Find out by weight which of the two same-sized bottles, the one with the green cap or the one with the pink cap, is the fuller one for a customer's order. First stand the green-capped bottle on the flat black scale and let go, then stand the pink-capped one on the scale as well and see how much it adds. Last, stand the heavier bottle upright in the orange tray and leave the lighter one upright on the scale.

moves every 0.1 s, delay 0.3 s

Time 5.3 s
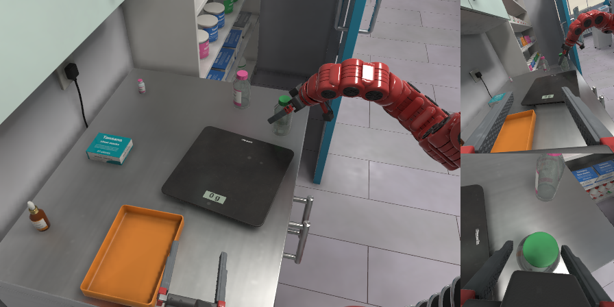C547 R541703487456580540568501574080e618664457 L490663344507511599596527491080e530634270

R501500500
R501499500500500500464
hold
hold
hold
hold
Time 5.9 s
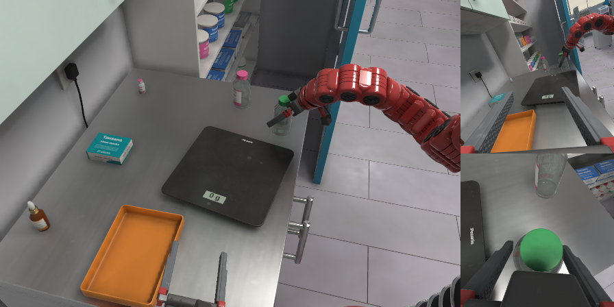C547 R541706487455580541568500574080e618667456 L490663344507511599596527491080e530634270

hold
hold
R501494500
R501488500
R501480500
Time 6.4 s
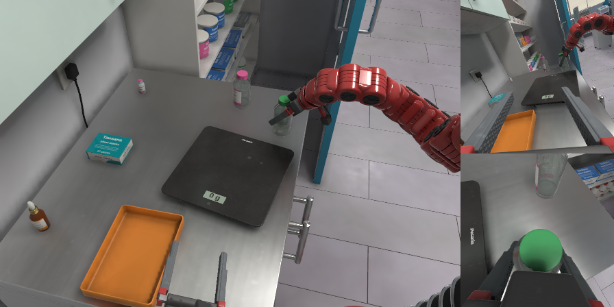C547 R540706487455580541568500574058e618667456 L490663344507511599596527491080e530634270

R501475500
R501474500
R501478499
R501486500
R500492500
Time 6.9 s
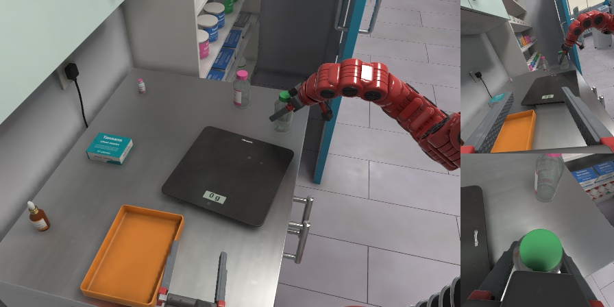C547 R541701487456580541568500574058e617664458 L490663344507511599596527491080e530634270

hold
hold
hold
R497496493500499500500e498493500
R492493485500497500500e495488500
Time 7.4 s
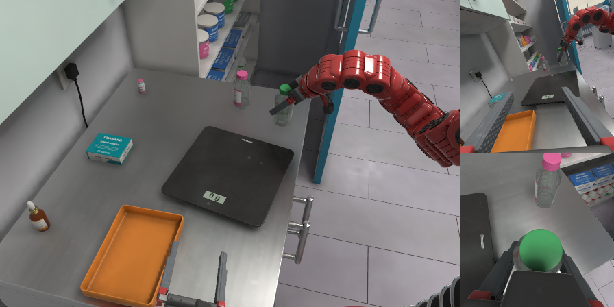C547 R540696487456580541568500574058e616662459 L490663344507511599596527491080e530634270

R484489473500494500500e488487498
R477486463500491500500e480491495
R471486454500488500500e474493492
R467486449500486500500e471491490
R465488445500484500500e471488489
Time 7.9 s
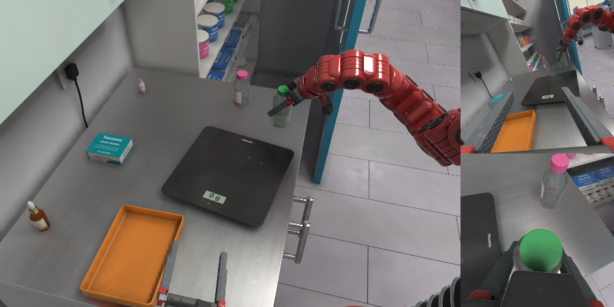C547 R538694483454580539566500575058e614659459 L490663344507511599596527491080e530634270

R465490444500484500500e470491486
R465492443500484500500e468495483
R465495443500484501500e467498481
R465498443500484501500
R466502444500484500500
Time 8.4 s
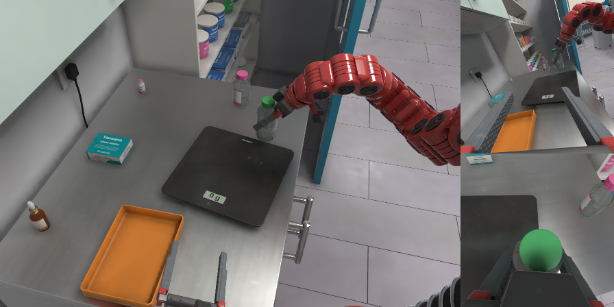C547 R524689462448580530549500587058e603655455 L490663344507511599596527491080e530634270

R469507449499486500500
R473512455500489500500
R480516467500493501500
R488518479
R495518490
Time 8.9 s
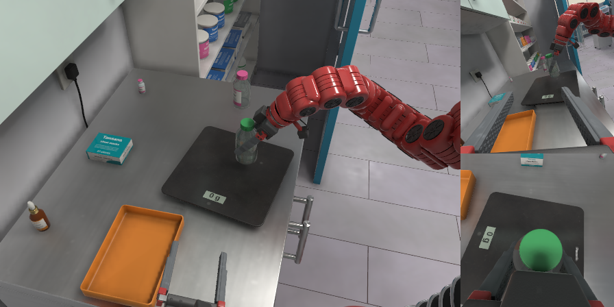C547 R509690438443580517528500596058e589656445 L490663344507511599596527491080e530634270

R499515496
R501512499e501512495
R502508500e500512495
hold
hold
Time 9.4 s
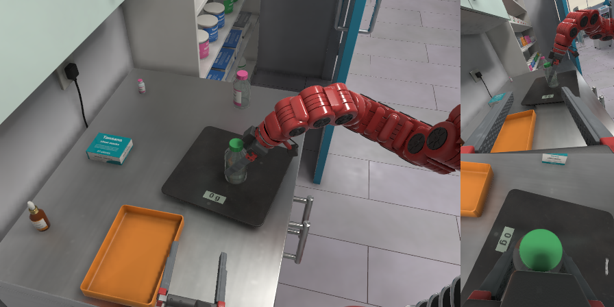C547 R503698428441580513522500598058e585661439 L490663344507511599596527491080e530634270

R501500501
hold
hold
R501498501
hold
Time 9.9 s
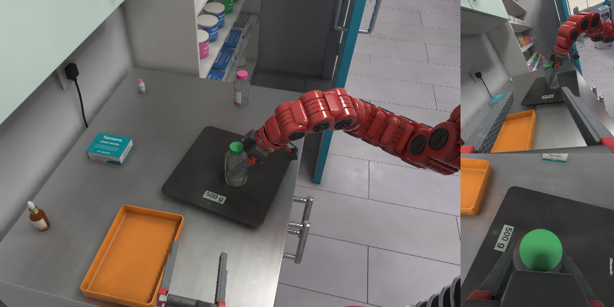C547 R503700428441580513522500598058e585664438 L490663343507511599596527491080e530634270

hold
hold
R501499500500500500522
hold
hold
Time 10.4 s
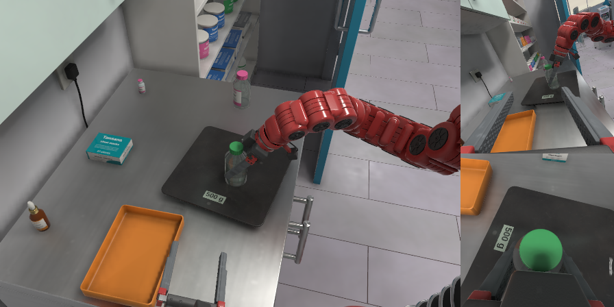C547 R503700428441580513522500598058e585664438 L490663344507511599596527491080e530634270

hold
hold
hold
R502496500
R505489500
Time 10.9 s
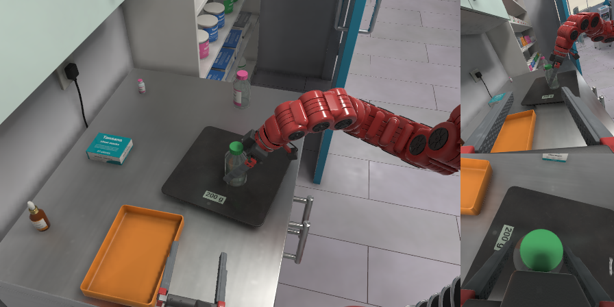C547 R503700428441580513522500598080e585664438 L490663344507511599596527491080e530634270

R509478499
R513464498e499476510
R517455499500501500500e499464514
R519451503500503500500e501456517
R519453513500505500500e501461517
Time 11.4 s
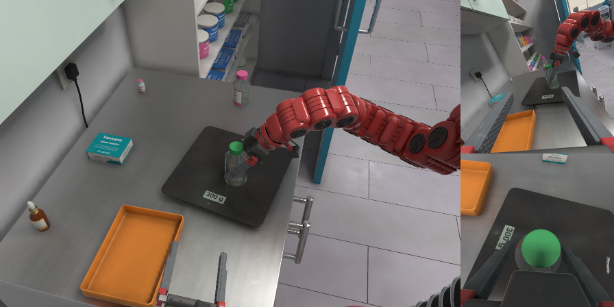C547 R504697428441580513522500598080e585662438 L490663344507511599596527491080e530634270

R518462530500508500500e505470520
R514470546500510500500
R513482559500511500500
R511489567501512501500
R510495570501513502500
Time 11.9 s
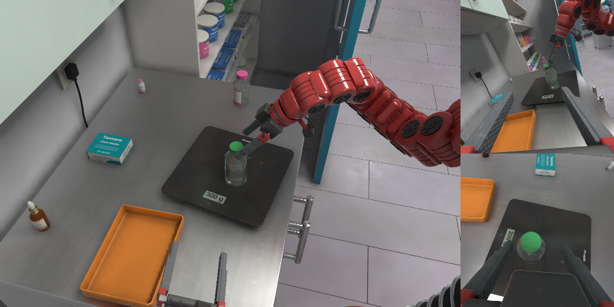C547 R510678431441579516527501596080e586647445 L490663344507511599596527491080e530634270

R510499571501514502500e514504517
R510502570501514502500
R510504570502513502500e506512512
R510507570502513502500e504513510
R510509570502513502500e499516509
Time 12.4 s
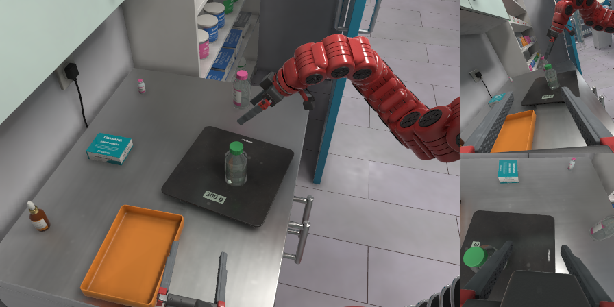C547 R514674458444578526543501590080e593644455 L490663344507511599596527491080e530634270

R510511570502514501500e497514507
R510512567502513501500
R510512563502512501500
R508511554502510502500e493511505
R507509542502507501500
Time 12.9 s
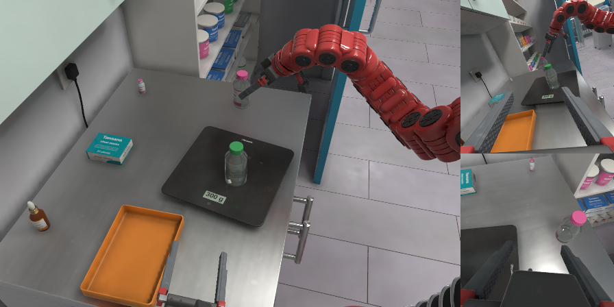C547 R517677488448577537559501581080e595649460 L490663344507511599596527491080e530634270

R505507528
R504503515
R503501506
hold
R501500500
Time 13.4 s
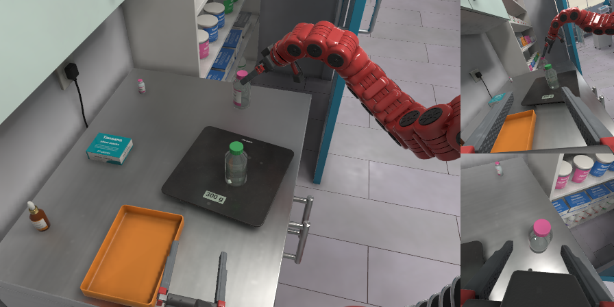C547 R520682509452576544569501573080e593653462 L490663344507511599596527491080e530634270

hold
hold
hold
R498506503
R493514506
R487526512
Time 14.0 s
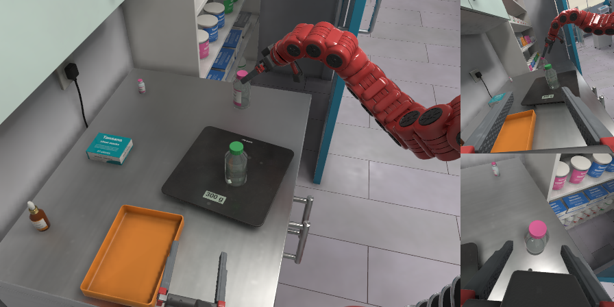C547 R520682511453576545569500572080e593653462 L490663344507511599596527491080e530634270

R482534516
R481539518
R482538518
R486533515
R488525512502501501500
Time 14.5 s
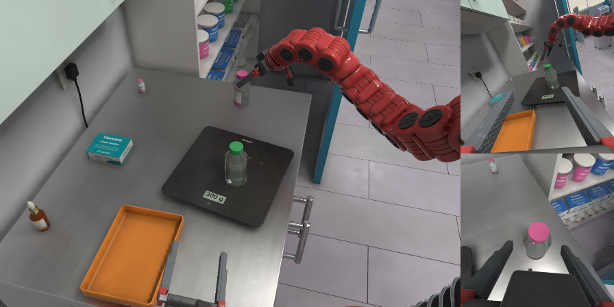C547 R516690514453576544569501572080e588656461 L490663344507511599596527491080e530634270

R491517509
R494512505
R497507503
hold
R501500501
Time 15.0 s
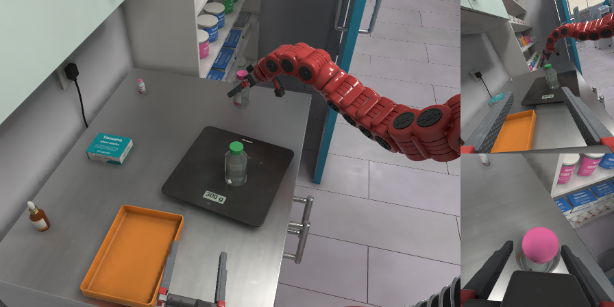C547 R509704521453576545569501572080e579660458 L490663344507511599596527491080e530634270

R501499500500500500464
hold
hold
hold
hold
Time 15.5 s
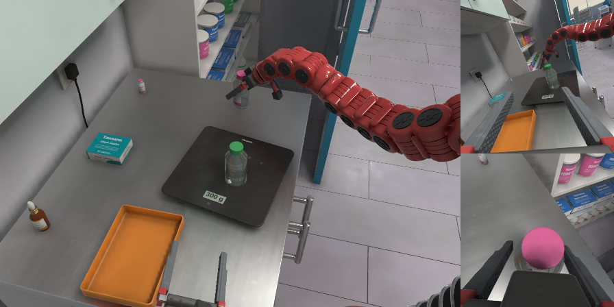C547 R508706521453575546569500572078e578661457 L490663344507511599596527491080e530634270

hold
R502498500
R502494500
R501488500
R501480500
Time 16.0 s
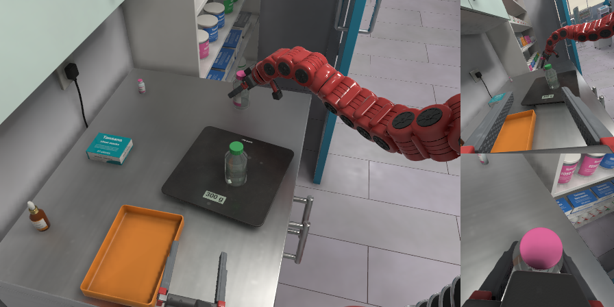C547 R508706521453575545569500572057e578661457 L490663344507511599596527491080e530634270

R501475500
R501475500
R501479500
R501486500
hold
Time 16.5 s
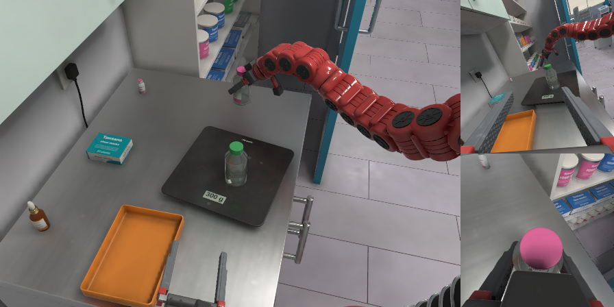C547 R508700521453575546569500572057e578659458 L490663344507511599596527491080e530634270

hold
hold
hold
R500495491500499500500
R498492481500498500500
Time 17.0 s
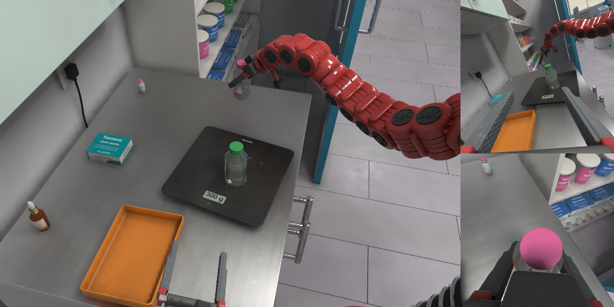C547 R508695521453575545569500572057e578656459 L490663344507511599596527491080e530634270

R495487466500495500500
R493486454500492500500
R492486443500489500500
R491487436499488500500
R490491432498487500500
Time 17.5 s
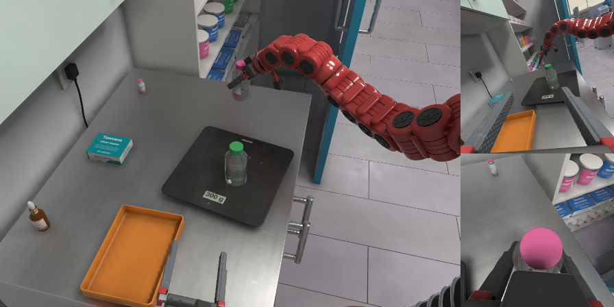C547 R507693516452575545568500573057e579656458 L490663344507511599596527491080e530634270

R490494430498487500500
R489497430499487499500
R489500430499487500500e498508482
R491508434499488499500e497510481
R492513440499490500500
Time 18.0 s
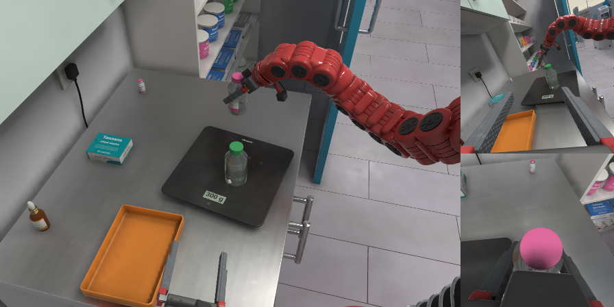C547 R503688490445575537555500583057e584660453 L490663344507511599596527491080e530634270

R494518453499492500500
R496521467
R499521482
R500518492
R501513498
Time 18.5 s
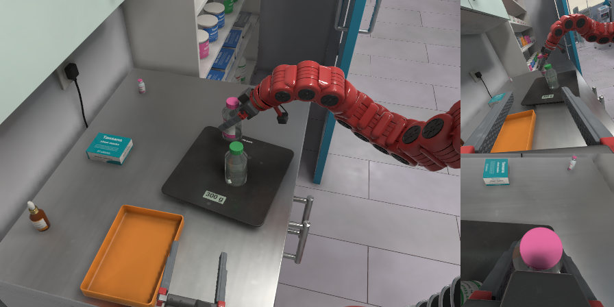C547 R499691463440575528542500591057e584664445 L490663344507511599596527491080e530634270

R501510499
hold
hold
R501500500
hold
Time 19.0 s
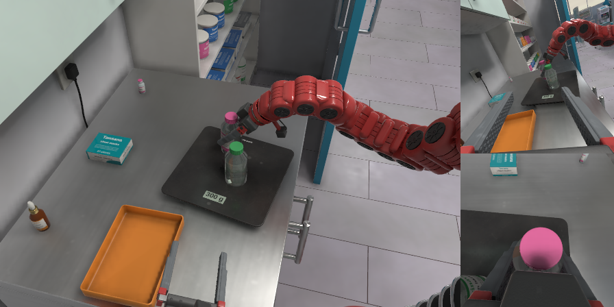C547 R499699458440575526540500592057e585669442 L490663344507511599596527491080e530634270

hold
R501500500500500500523
hold
hold
hold
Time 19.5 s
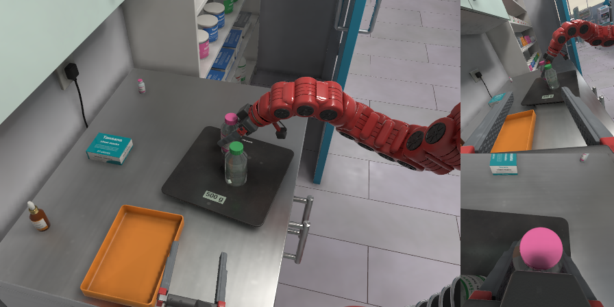C547 R499700458440575526540500592057e585669442 L490663344507511599596527491080e530634270

hold
hold
R503495500
R506488498
R512476496
R518464493e503481508
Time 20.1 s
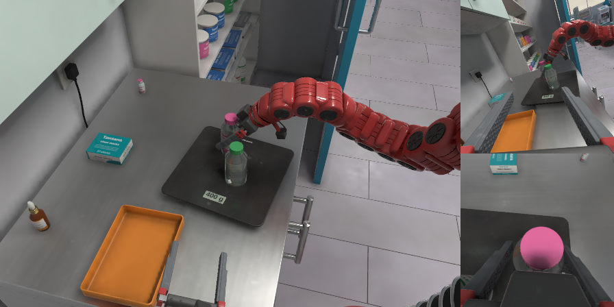C547 R499700458440575526540500592080e585670442 L490663344507511599596527491080e530634270

R522455492e506471514
R523451492e507463518
R521456493e507462518
R517466494e506466515
R512478496e504476510
